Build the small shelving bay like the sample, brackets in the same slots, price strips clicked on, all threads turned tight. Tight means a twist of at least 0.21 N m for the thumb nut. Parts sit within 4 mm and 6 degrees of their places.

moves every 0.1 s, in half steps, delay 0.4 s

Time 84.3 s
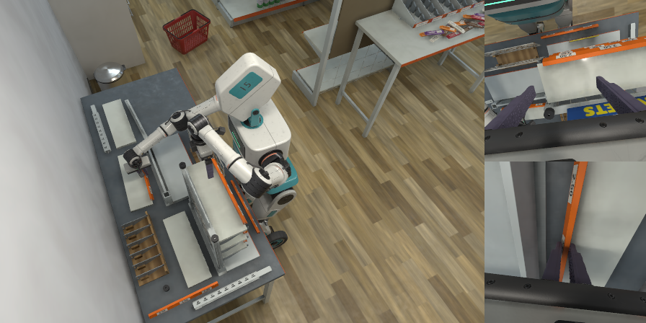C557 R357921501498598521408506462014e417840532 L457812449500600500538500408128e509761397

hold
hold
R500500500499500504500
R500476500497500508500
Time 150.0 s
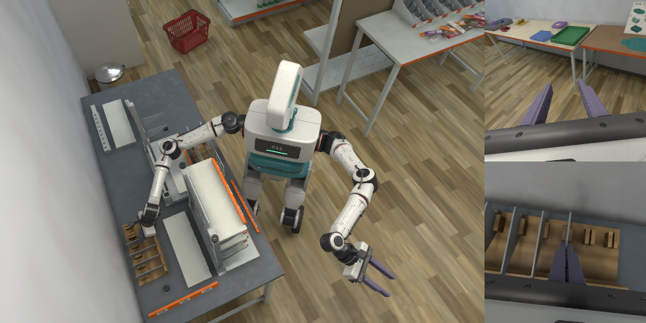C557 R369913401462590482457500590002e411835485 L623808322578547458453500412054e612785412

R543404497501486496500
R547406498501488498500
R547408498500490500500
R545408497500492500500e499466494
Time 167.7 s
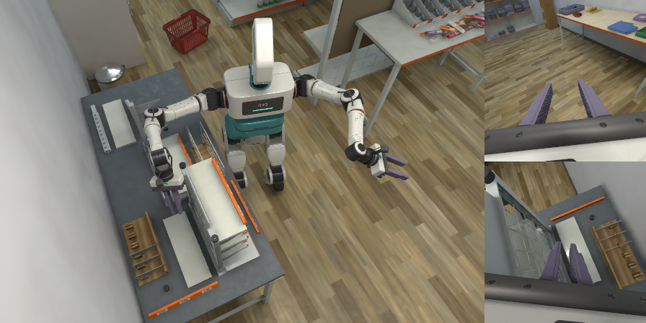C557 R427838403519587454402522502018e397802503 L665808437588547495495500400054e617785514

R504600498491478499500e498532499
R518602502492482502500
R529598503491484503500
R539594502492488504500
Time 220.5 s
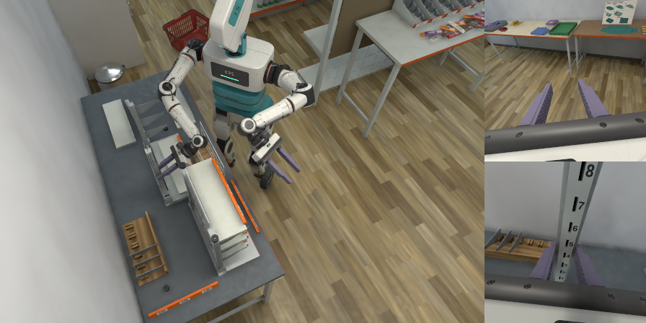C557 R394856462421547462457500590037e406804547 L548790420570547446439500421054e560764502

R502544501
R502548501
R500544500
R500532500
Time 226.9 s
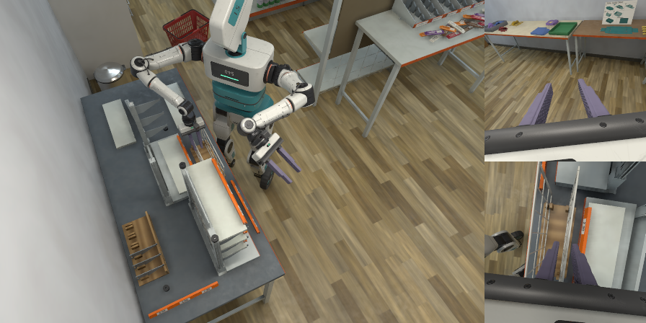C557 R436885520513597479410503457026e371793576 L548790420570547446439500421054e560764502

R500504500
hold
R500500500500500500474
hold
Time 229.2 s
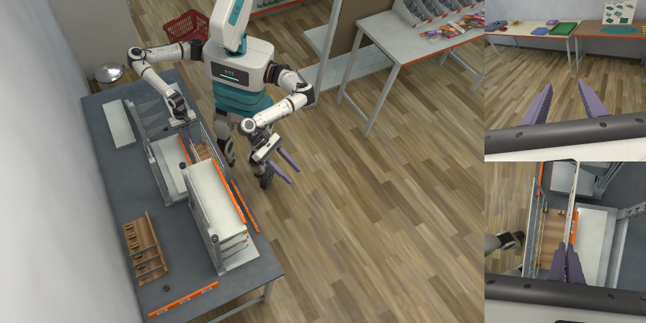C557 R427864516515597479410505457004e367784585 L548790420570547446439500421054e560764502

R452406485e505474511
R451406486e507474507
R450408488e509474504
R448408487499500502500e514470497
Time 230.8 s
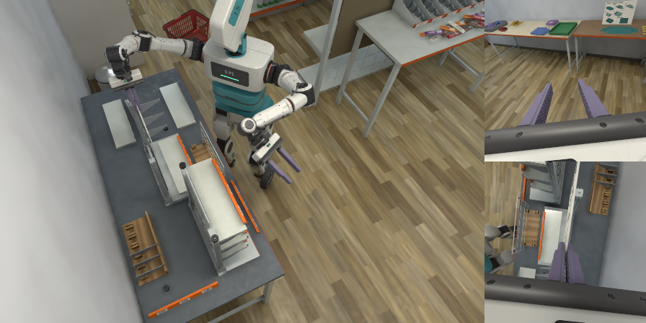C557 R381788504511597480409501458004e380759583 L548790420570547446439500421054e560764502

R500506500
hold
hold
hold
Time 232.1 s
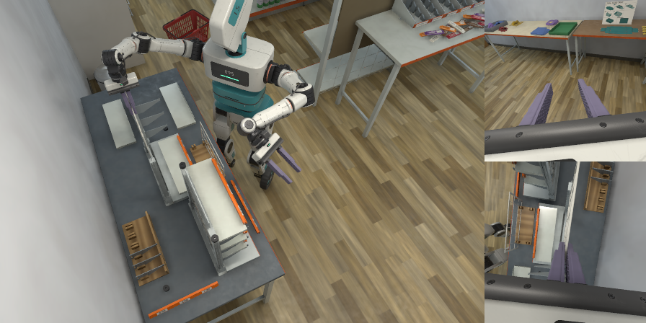C557 R376793503509597480409499458004e378762583 L548790420570547446439500421054e560764502

R499508504
R499508504
hold
hold
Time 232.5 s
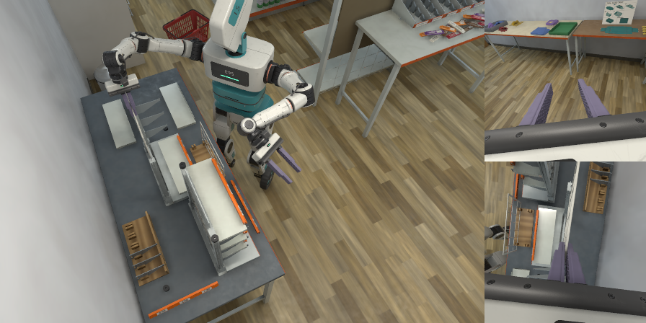C557 R376795503510597477409499458004e376763585 L548790420570547446439500421054e560764502

hold
R501526498
R501556498e481520521
R499570502498500499500
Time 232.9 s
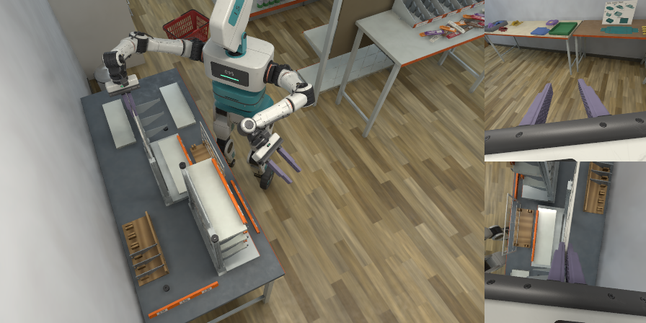C557 R376797504510597476409499459004e374764587 L548790420570547446439500421054e560764502

R499570502
R500570500
R500570500
R498570499
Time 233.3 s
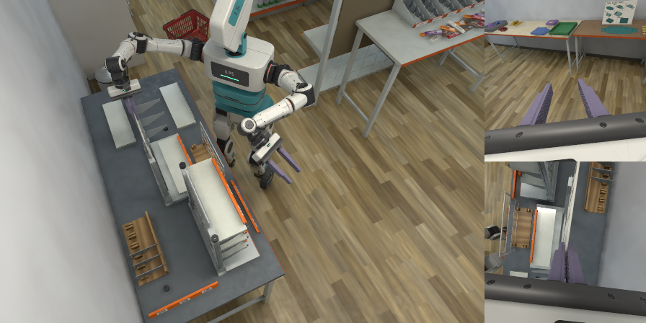C557 R376805504510597476409499459004e372767589 L548790420570547446439500421054e560764502

R500570500
R500570500
R500570500500498500500
R500572500e492520504
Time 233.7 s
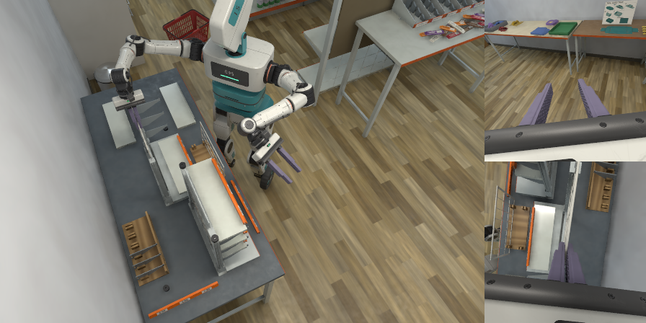C557 R376821504510596476409499458004e367774593 L548790420570547446439500421054e560764502

R500572500
R500570500
R500570500
R498570499
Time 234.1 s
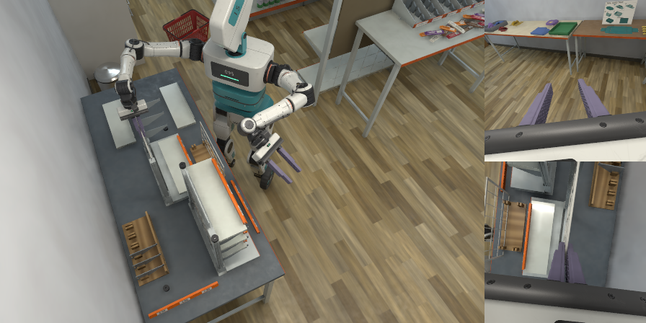C557 R376837504510596476409499458004e365780594 L548790420570547446439500421054e560764502

R498570499
R500570500
R500568500
R500562500
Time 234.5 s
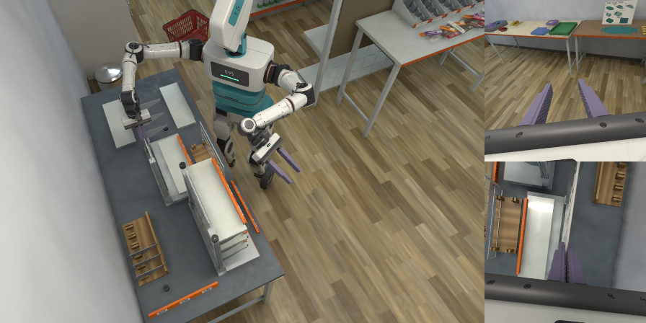C557 R376853503511596476409499458004e363785595 L548790420570547446439500421054e560764502

R500552500
R500536500
R500524500e502502494
R501518498
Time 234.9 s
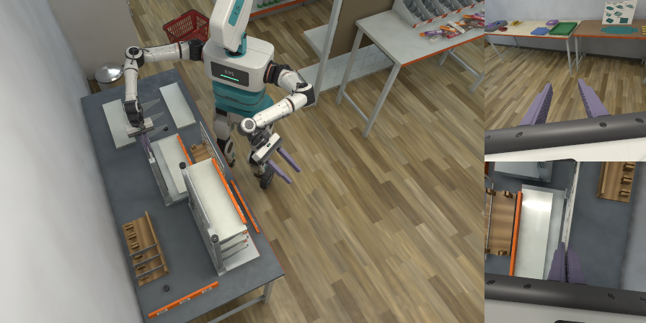C557 R376868503511596476409499458004e362792594 L548790420570547446439500421054e560764502

R501512498
R500508500
hold
hold
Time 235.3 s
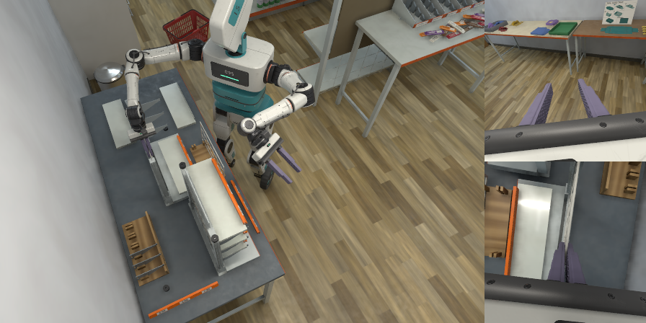C557 R376876503511596476409499458004e362795593 L548790420570547446439500421054e560764502

R500498500
hold
hold
hold
R498496499
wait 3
R500500500500500500518
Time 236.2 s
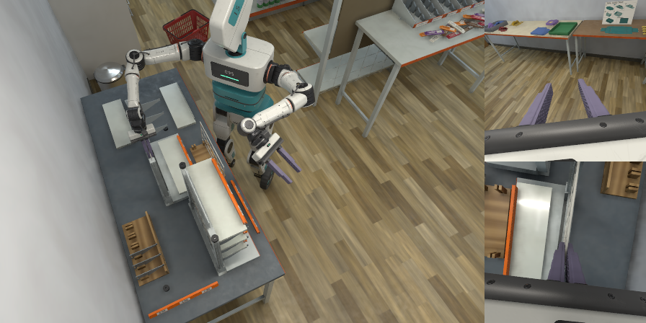C557 R376878503511596476409499458004e362795592 L548790420570547446439500421054e560764502

hold
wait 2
R500500500
hold
hold
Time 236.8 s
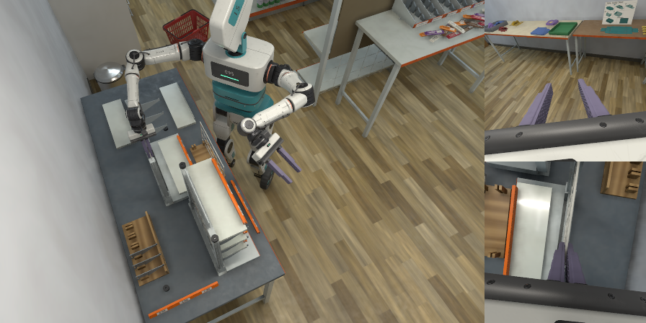C557 R376878503511596476409499458004e363795592 L548790420570547446439500421054e560764502

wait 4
R502502501
hold
hold
hold
R496474507
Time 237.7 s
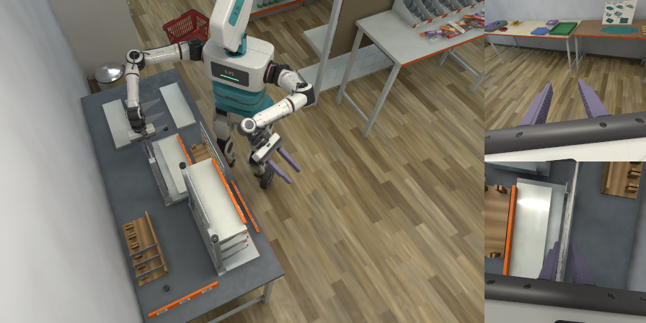C557 R376878503511596476409499458022e363795592 L548790420570547446439500421054e560764502

R492448512
R494440513
R498448513
R510458507
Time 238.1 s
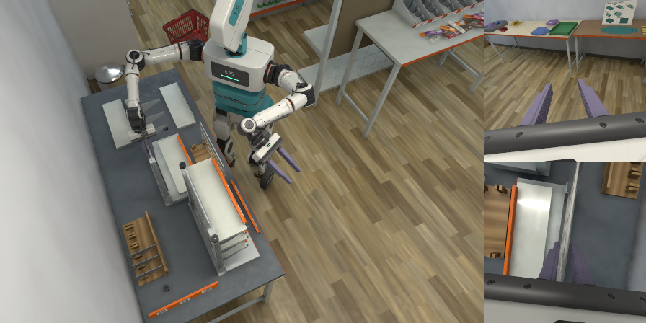C557 R376877504511597476409500458022e362795592 L548790420570547446439500421054e560764502

R528468502499498502500
R554478495
R575482488
R589488483500498500500e514480468
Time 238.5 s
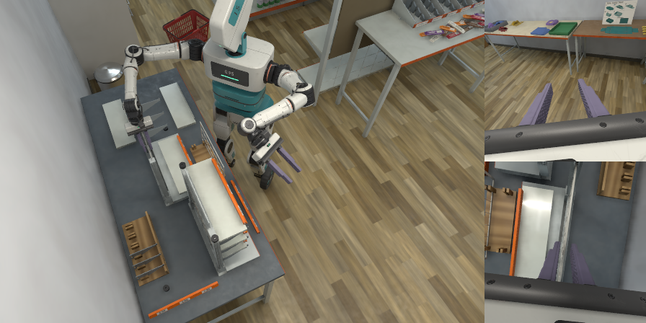C557 R375865506510596476409499458022e361791597 L548790420570547446439500421054e560764502

R593490483e518478462
R597492485
R595494487501502498500
R585494488
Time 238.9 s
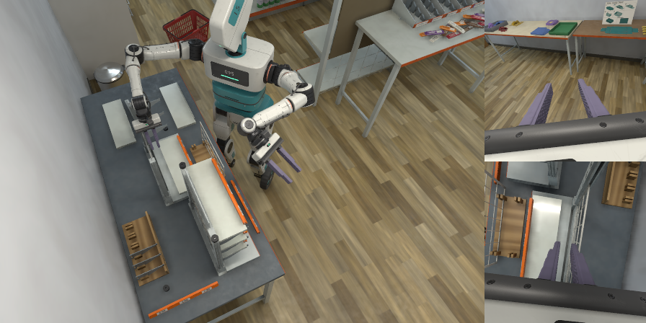C557 R388860505510596475410498457022e362788595 L548790420570547446439500421054e560764502

R573496491501502498500
R557496495
R538494497
R518496498
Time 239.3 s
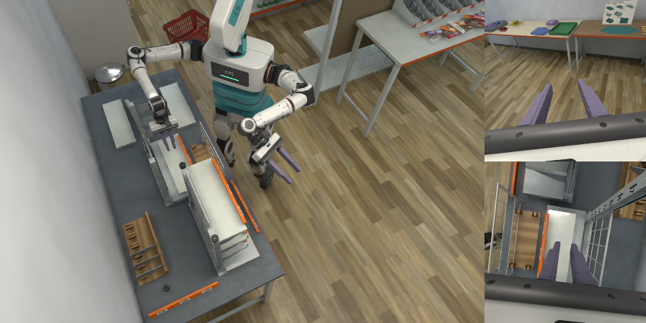C557 R409859501510596476410498457022e367784585 L548790420570547446439500421054e560764502

R506500499
hold
hold
B500500499
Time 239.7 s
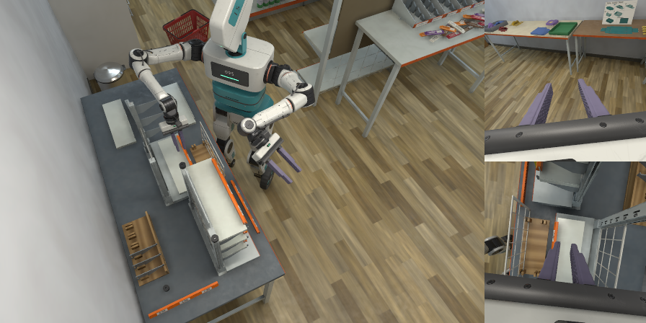C557 R420858500510597476409499458022e371783579 L548790420570547446439500421054e560764502

B501500490
B504500474
R496500502 L496500499 B506500457
B508500445
L494500501 B509499438
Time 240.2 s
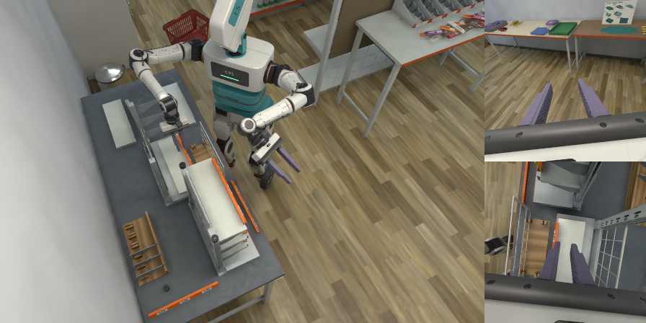C557 R420858500510596476409499458022e371783578 L547790420569547446438500421054e560764502

L497498501 B509499437
B508500443
L500500500 B506500454
B504500470
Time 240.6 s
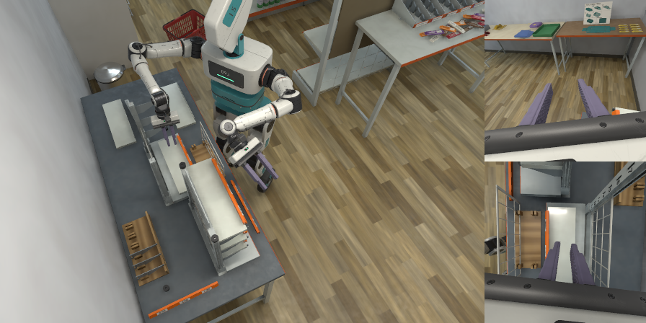C557 R404858510507596475404499471022e368783591 L519790412561547437428500431054e546764493

L506500499 B501500488
R501500498 L507500500
hold
hold
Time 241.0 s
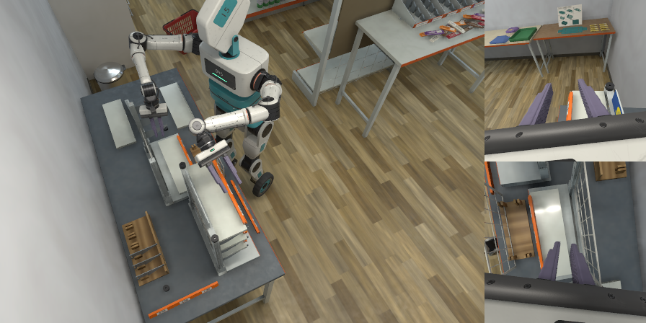C557 R388858523503596474401499487022e366783611 L486790408550547428418500443054e524764483

hold
R530508506498498499500
R564514509496496499500
R583520513496494499500
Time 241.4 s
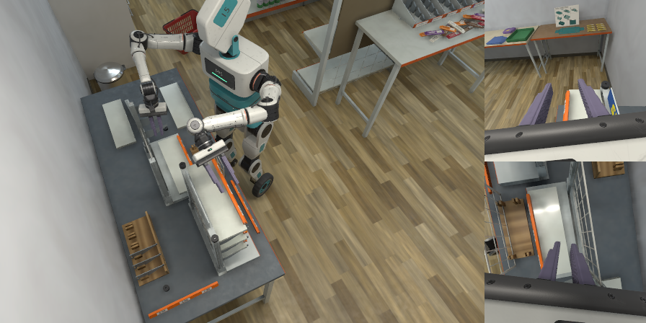C557 R388858523502596474401499488022e366783613 L485790408550547427417500444054e522764482

R594522515494492498503
R599524514492490497500
R599522511492488497504
R598524508491486496500e512502465
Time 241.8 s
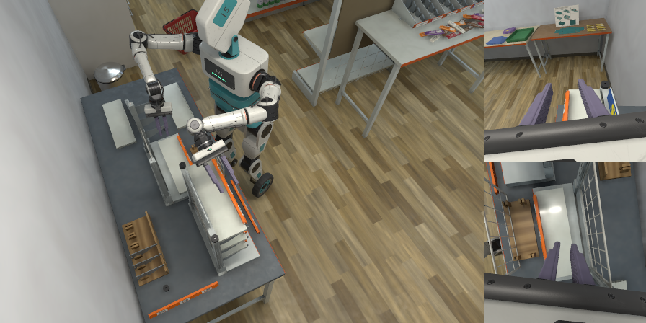C557 R394859525503596472401499486022e366783613 L485790408550547427417500444054e522764482

R599524506491486496500
R599524504491486496500
R600524502489486498500
R599524504489484498500
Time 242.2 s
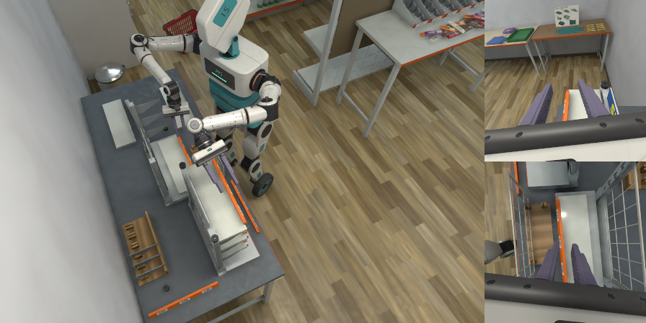C557 R418865528507594467403499478026e367784608 L485790408550547427417500444054e522764482

R593524505491484499500
R580522506491488499500
R566520506493490500500e528520454
R543520505496492499500e520516470
